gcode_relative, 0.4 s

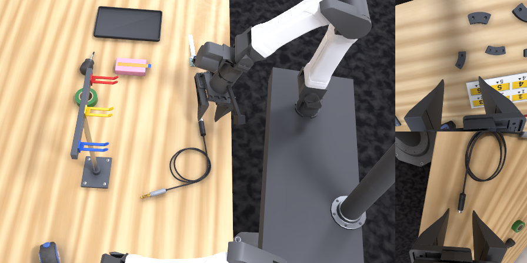R 332 -224 50, 32 9 -94, 89 31 33, 50. L 401 300 78, -4 -2 -100, 0 100 -2, 75. Camera 353 493 1127, 0 -53 -85, -99 -13 8

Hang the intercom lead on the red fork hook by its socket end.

T1 G91 G1 X5.4 Y-0.6 Z-18.7 A1.4 B0.4 C-1.1 S24.0
